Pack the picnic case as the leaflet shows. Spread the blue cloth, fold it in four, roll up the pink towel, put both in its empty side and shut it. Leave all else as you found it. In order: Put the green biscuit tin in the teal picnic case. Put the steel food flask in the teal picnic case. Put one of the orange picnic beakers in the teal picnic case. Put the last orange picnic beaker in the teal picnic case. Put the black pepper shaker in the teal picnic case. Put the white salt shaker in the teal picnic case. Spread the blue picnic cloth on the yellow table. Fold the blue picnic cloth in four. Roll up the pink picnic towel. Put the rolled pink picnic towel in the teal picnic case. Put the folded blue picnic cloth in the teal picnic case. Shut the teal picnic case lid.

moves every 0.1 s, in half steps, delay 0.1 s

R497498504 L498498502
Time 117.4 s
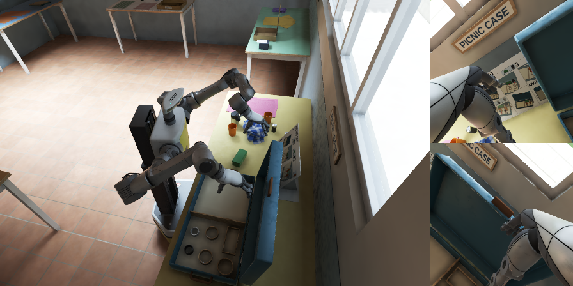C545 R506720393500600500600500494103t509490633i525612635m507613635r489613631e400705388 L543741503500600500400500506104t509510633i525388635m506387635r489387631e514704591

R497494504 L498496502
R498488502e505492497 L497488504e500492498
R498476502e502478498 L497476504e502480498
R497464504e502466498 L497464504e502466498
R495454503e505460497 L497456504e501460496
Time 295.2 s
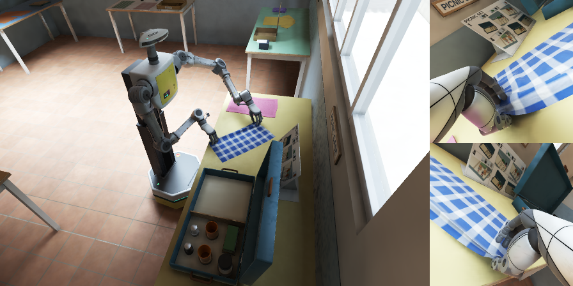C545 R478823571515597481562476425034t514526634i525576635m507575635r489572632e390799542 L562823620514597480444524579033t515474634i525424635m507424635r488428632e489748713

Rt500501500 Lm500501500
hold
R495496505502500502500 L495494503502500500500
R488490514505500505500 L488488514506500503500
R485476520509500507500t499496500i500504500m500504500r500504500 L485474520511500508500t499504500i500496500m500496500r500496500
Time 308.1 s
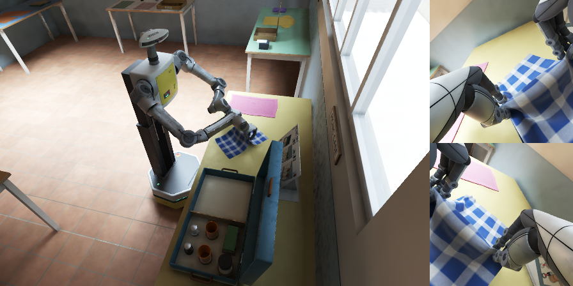C545 R542806561501600501578499563000t517538634i525554636m502554635r489549631e441759513 L521806597501600500407501464001t516462635i525445636m502444636r489449631e489769675

R498458500t506543477 L498460498t506455476e555432500
R498428500t506543477 L500428500t506455476e591374503
R498402500t506543477 L500402502t506455476e597344499
R498390500t506543477 L498388502t506455476e582342493
R499386496t506543477 L502384498502502502500t506455476e562350490
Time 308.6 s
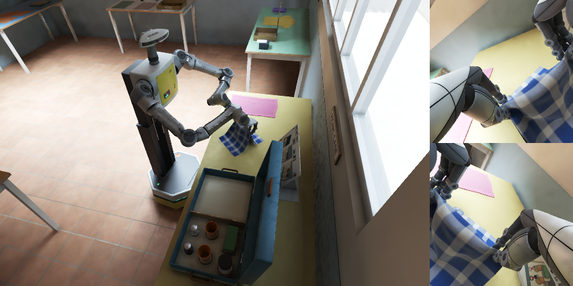C545 R543790561501600501578499563000t517538634i525554636m502554635r489549631e443754510 L521790597502600500407501464001t516462635i525445636m502444636r489449631e504748676

R504392486500508500500t506543477 L518388488502508500500t506455476e548350489
R512406473503516496500t506543477 L538402475501516496500t506455476e536350489
R522436457503526494500t506543477 L560432462501526494500t506455476e522372487
R528464445503534492500t506543477 L575460454499534492500t506455476e511414493
R530482442503536490500t506543477 L582480449499536492500t506455476
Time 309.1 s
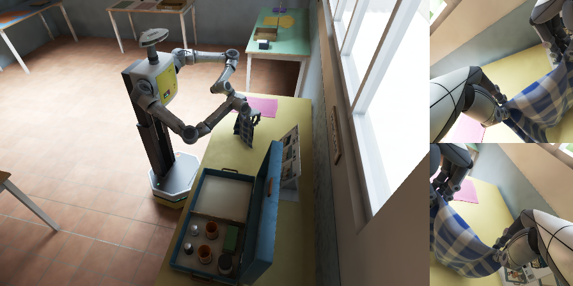C545 R546767554504600502586496551000t517539634i525554636m502554635r489549631e447743505 L531768591505600501403505477001t516462635i525445636m502444636r489449631e515711674

R530490444501536490500t506543477 L586488449499538490500t506455476
R532488444501538490500t506543477i493474486 L586488449497538490500t506456476
R530492444501538490500t506543477 L584490451498538488500t506456476
R530492444501536490500t506542477 L584490451498538488500t506456476
R530492444501536490500t506541477 L584492451498538488500t506456476
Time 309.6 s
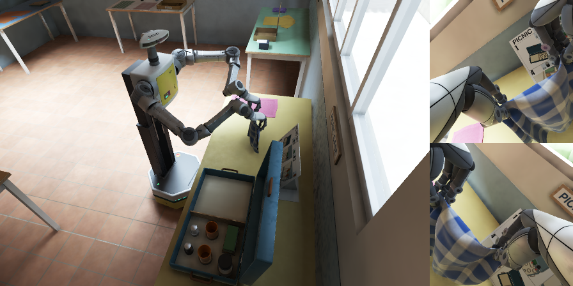C545 R556765539513599502597487520000t517541634i526555636m502554635r489549631e446745504 L554765578512599498401512510001t517462635i525445636m502444636r489449631e516706672

R530494444501536490500t506541477 L582492451497536490500t506456476
R527494449501534490500t506541477 L575494454497534490500t506456476e499506478
R519494462501526492500t506541477 L557494466497526490500t506456476
R509496477501516494500t506541477 L535496479497518492500t506456476
R501500490498508498500t506541477 L514500490t506456476
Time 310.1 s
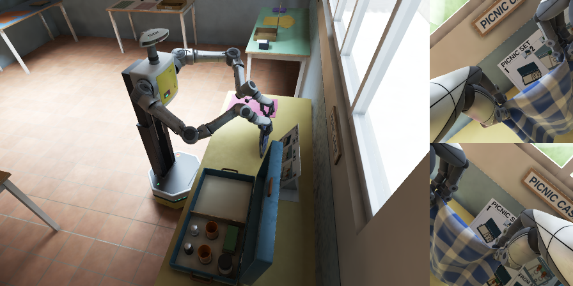C545 R563763527520598499598480493000t517541634i526555636m502554635r489549631e446745507 L573763567519598494409520536001t517461634i525445636m502444636r489449631e516706667

Rt506541477 L505498497498504498500t506456476
Rt506541477 L498498500t506456476
Rt506541477 Lt506456476
Rt505541477 Lt506456476
Rt505541477 Lt506456476
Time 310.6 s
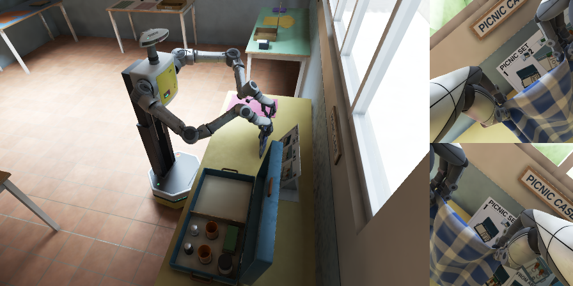C545 R564763526520598498597480491000t517541634i526555636m502554635r489549630e447746507 L574763566520598492410521539001t517461634i525445636m502444636r489449631e516707666

Rt505541477 Lt506456476
Rt505541477 Lt506456476
Rt505541477 Lt506456476
Rt505541477 Lt506456476
Rt505541477 Lt506456476
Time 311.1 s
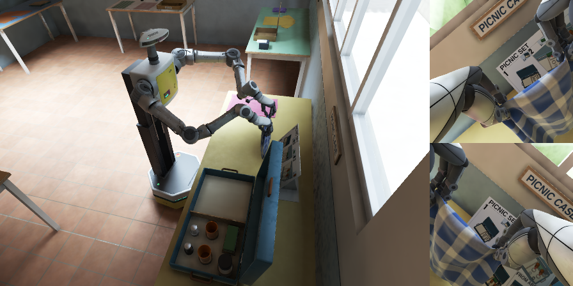C545 R564763526520598498597480491000t517541634i526555636m502554635r489549631e447746507 L574763566520598492410521539001t517461634i525445636m502444636r489449631e516707666

Rt505541477 Lt506456476
Rt505541477 Lt506456476
Rt505541477 Lt506456476
Rt505541477 Lt506456476
Rt505541477 Lt506456476
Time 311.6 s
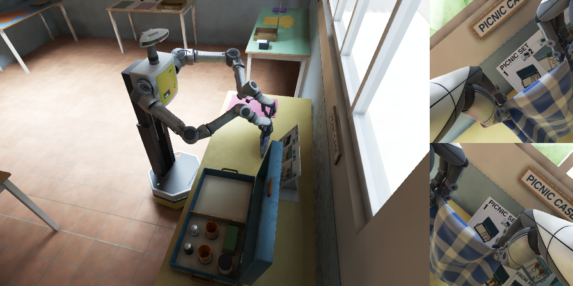C545 R564763526520598498597480491000t517541634i526555636m502554635r489549631e447746507 L574763566520598492410521539001t517461634i525445636m502444636r489449631e516707666

Rt505541477 Lt506456476
Rt505541477 Lt506456476
Rt505541477 Lt506456476
Rt505541477 Lt506456476
Rt505541477 Lt506456476
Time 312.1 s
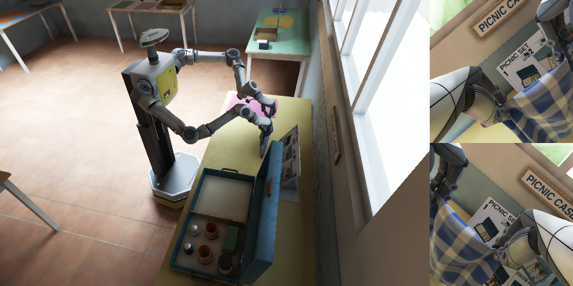C545 R564763526520598498597480491000t517541634i526555636m502554635r489549631e447746507 L574763566520598492410521539001t517461634i525445636m502444636r489449631e516707666

Rt505541477 Lt506456476
Rt505541477 Lt506456476
Rt505541477 Lt506456476
Rt505541477 Lt506456476
Rt505541477 Lt506456476
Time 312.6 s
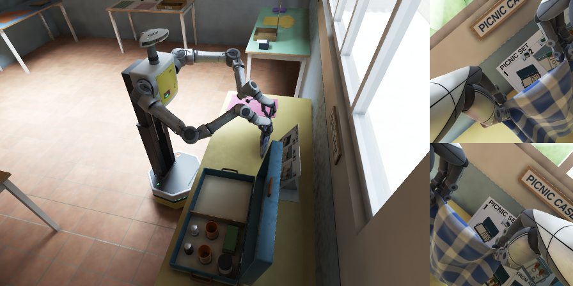C545 R564763526520598498597480491000t517541634i526555636m502554635r489549631e447746507 L574763566520598492410521539001t517461634i525445636m502444636r489449631e516707666

Rt505541477 Lt506456476
Rt505541477 Lt506456476
Rt505541477 Lt506456476
Rt505541477 Lt506456476
Rt505541477 Lt506456476
R492502501t505541477 L492502503t506456476
R481512503t505541477 L481512505t506456476
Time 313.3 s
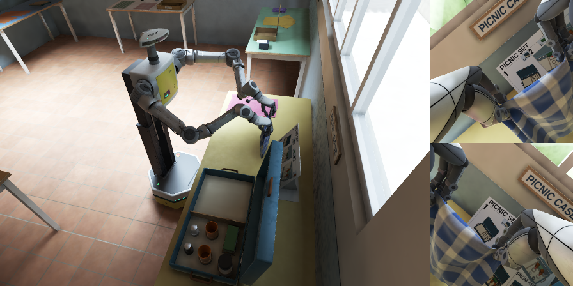C545 R564763526520598498597480491000t517541634i526555636m502554635r489549631e447746507 L574763566520598492410521539001t517461634i525445636m502444636r489449631e516707666

R464528509t505541477 L464528509t506456476
R441548516t505541477 L441550514t506456476
R425564520500500498500t505541477 L425564520t506456476e495542520
R414570520t505541477 L414570522498500500500t506456476e493548523
R410570522500500498500t505541477 L410570524498500498500t506456476e489556523
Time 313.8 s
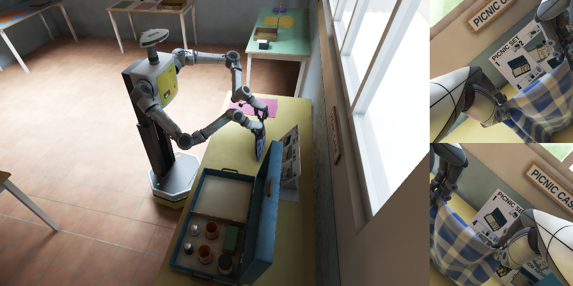C545 R551775529522598498597478491000t517541634i526555636m502554635r489549631e438756505 L562775570520598492410522539001t517461634i525445636m502444636r489449631e515713671

R408570523501500496500t505541477 L408568523499500496500t506456476e487558520
R408570525501500496500t505541477 L408570525t506456476e486558516
R408570525501500496500t505540477 L408570525498500498500t506456476e484560514
R410566524501500496500t505540477 L408568523499500496500t506456476e480562511
R408568523499500496500t505540477 L408568523t506456476e477568509
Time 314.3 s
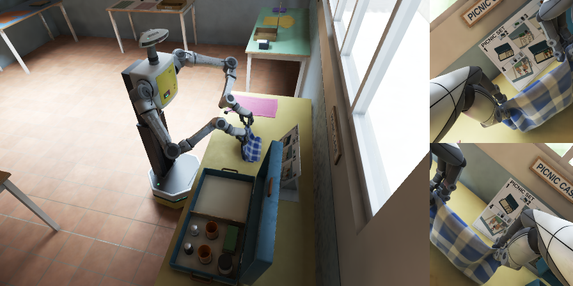C545 R528793535525597498596475491000t517541634i526555636m502554635r489549631e416774504 L538793576523597490411525538001t517461634i525445636m502444636r489449631e512728677

R408568523499500496500t505540477 L408568523499502496500t506456476e475566507
R408570525t505540478 L410568524499500496500t506456476e473564504
R410568526501500496500t505540478 L410566524499500496500t506456476e469566502
R412566524501500496500t505540478i492474486 L410566524499500496500t506456476e467566502
R414564522501500496500t505540478 L414564522t506456476e465564501
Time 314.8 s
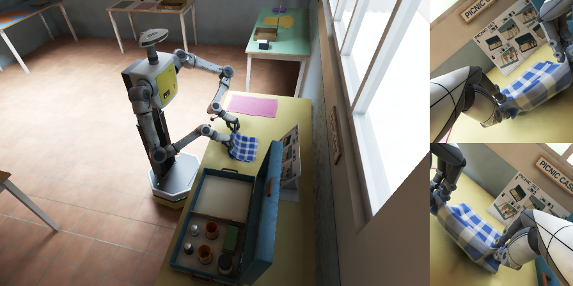C545 R505810541529596498595470491000t517542634i526555636m502554635r489549630e390787508 L516810582528595489412530538001t517461634i525445636m502444636r489449631e505745679

R427554520t505540478 L427554520t506456476e470552500
R441544516t505540478 L439544516500500500500t506456476e474542498
R456534512t505540478 L454534514t506456476e480530499
R468524510t505538480i493476488m503488494r500503501 L469524508t506459478i494525487m503513492r500498500
R483510506t502522490i496490495m504497497r500509502 Lt502475489i497510495m504504496r500495500
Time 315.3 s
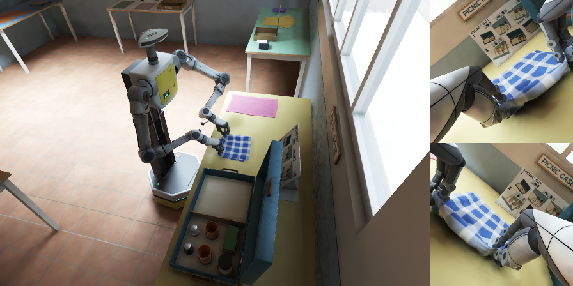C545 R489822545531595498595469491000t517542634i526555636m502554635r489549630e370792514 L499822586529595488413531537001t517461634i525444636m502444636r489449631e497758679

Rt499497499i500511500m504512500r500519502 L496502501t499500498i500491499m505489500r500484501
Rt497485500i500518500m504520500r500522502 Lt498513500i500483499m504483500r500481501
Rt497481502i500520500m502517500r500512499 Lt497516501i500482499m502484500r500488500
Rt498487501i499511499m501511500r500509499 Li500488500m501491500r500489500
Rt499496500i500502499m500503500 Lt499504500i500497500m500498500r500493500
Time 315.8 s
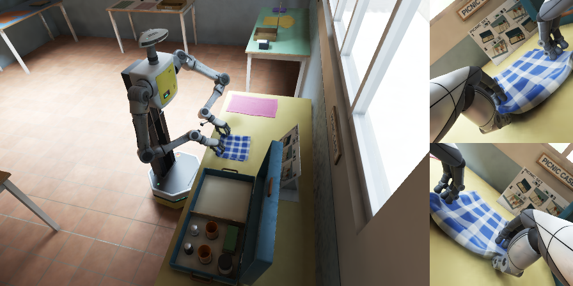C545 R488823546530595498595470490031t515528634i525575636m507574635r489570632e368792515 L498824586529595488413531537030t515472634i524426635m506425636r488431631e496759679

hold
Ri500499500 Lt500499500
hold
R494496501 L494496503
R483490506499498506500 L483490506501500504500
R475478507500500512500t499497500i500504500m500504500r500504500 L475478507505500511500t500503500i500497500m500497500r500497500
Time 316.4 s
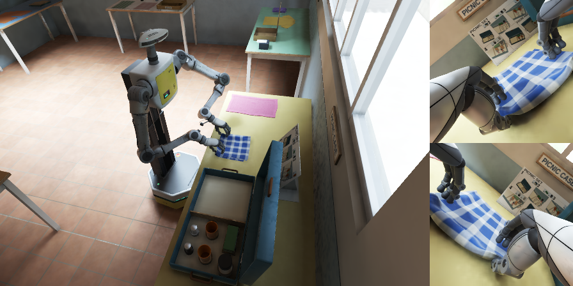C545 R487823546530595498595470491033t515526634i525575635m506575635r489575631e368792515 L498823586528595488412531537032t515473634i525425635m506425636r488424632e496759679

R477458507501500520500t499493500i500507500m500507500r500508500e533486468 L475456507509500519500t499506500i500494500m500493500r500494500e518476501
R483438506502500527500t498490500i500510500m500510500r500510500e558480462 L481436503511500524500t498509500i500491500m500491500r500491500e529458498
R494420503504500531500t498490500i500510500m500510500r500510500e584476461 L492420501512500528500t498510500i500490500m500490500r500490500e537444495
R498418502504500531500 L498420500512500528500t499508500i500492500m500493500r500492500e535440495
R500434502503498525500 L500436500511500522500
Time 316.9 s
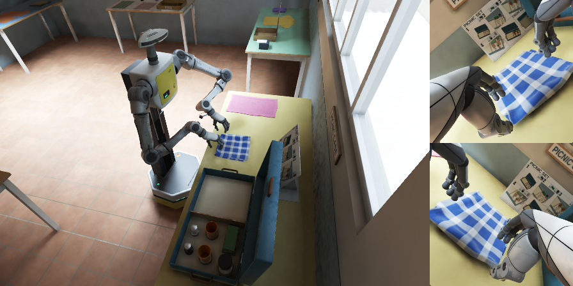C545 R482811547513599500599487490053t513516634i525586635m506586635r489586631e377789508 L493811587512599495409513539051t513483634i525416635m506415636r488415632e501752679

R498456502500498516500 L498456500508500513500
R498478502499500508500
hold
L498498502500500500500
hold
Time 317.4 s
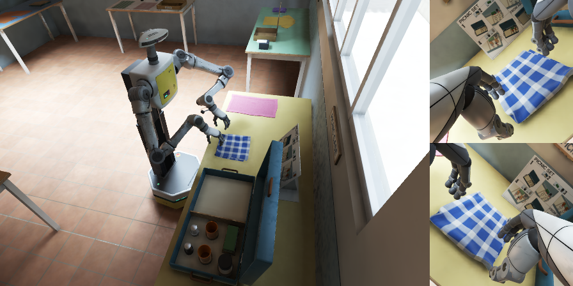C545 R482802547500600500600500491059t512513634i525589635m506589635r489589631e388785505 L492802588501600501408500539059t512487634i525411635m506412636r488410632e504745678

hold
hold
hold
R500498502
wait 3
B500501500
B500507501
B500515502
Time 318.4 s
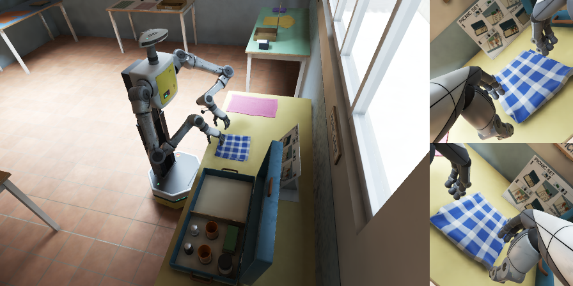C545 R482802547500600500600500491059t512513634i525589635m506589635r489589631e388785505 L492802588501600501408500539059t512487634i525411635m506412636r488410632e505745679

B500525504
R501498508 B500534506
B500543507
B500551508
B500557509
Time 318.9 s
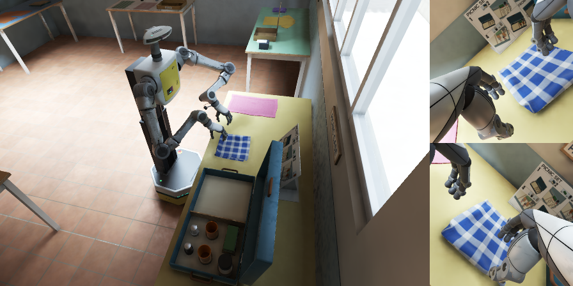C545 R487802559501600500600500492059t512513634i525589635m506589635r489589631e396786518 L497802600501600501407500538059t512487634i525411635m506412636r488410632e509745694

B500562510
B500567511
B500571511
B500573511
B499573512
